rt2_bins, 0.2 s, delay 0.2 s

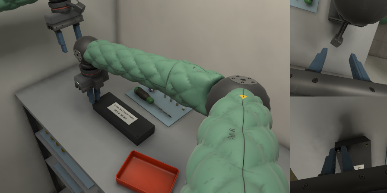R 874 25 56, 0 0 -100, 81 -59 0, 15. L 945 109 228, -11 -17 -98, -81 59 -1, 52. Base. Camera 208 -237 698, 74 8 -67, 14 -99 4

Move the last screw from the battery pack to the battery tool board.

0 128 128 128 128 128 128 255 128 128 128 128 128 128 134 128 128 128
